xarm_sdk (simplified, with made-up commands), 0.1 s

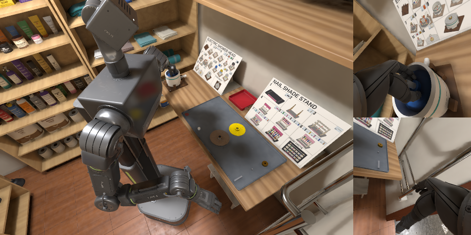R 380 -199 138, 0 0 -100, 100 0 0, 81, tips 13 -10 103, 18 89 104, 3 90 105, -11 90 102, -24 88 86. L -43 692 106, -1 0 -100, -21 -98 0, 29, tips 11 -18 105, 19 -59 105, 5 -61 106, -8 -35 50, -18 -34 45. Base. Camera 399 -407 925, -26 60 -75, 96 27 -11
right.set_servo_cartesian([379.8, -199.1, 138.0, 179.9, 0.0, 90.0])
right.set_gripper_position(850)
right.move_thumb(12.6, -10.4, 103.3)
right.move_index(17.7, 89.0, 104.3)
right.move_middle(3.3, 89.6, 105.3)
right.move_ring(-10.5, 89.9, 102.2)
right.move_little(-23.7, 87.9, 85.8)
left.set_servo_cartesian([-43.1, 692.1, 106.0, -179.9, 0.9, -12.0])
left.set_gripper_position(311)
left.move_thumb(11.5, -17.9, 104.6)
left.move_index(19.5, -59.3, 105.4)
left.move_middle(5.0, -60.8, 105.8)
left.move_ring(-8.2, -35.3, 50.4)
left.move_little(-18.0, -33.8, 45.1)
base.move(0.0, 0.0, 0.0)

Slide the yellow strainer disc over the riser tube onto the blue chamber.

right.set_servo_cartesian([379.6, -199.1, 138.2, 180.0, 0.0, 90.0])
right.move_thumb(12.5, -10.3, 103.3)
left.set_servo_cartesian([-43.1, 692.3, 105.9, -179.9, 0.9, -12.0])
left.set_gripper_position(353)
left.move_thumb(12.5, -16.2, 104.6)
left.move_index(19.5, -61.9, 105.4)
left.move_middle(4.9, -62.6, 105.8)
left.move_ring(-8.2, -35.3, 52.2)
left.move_little(-18.0, -33.8, 48.1)
base.move(0.0, 0.1, 0.0)
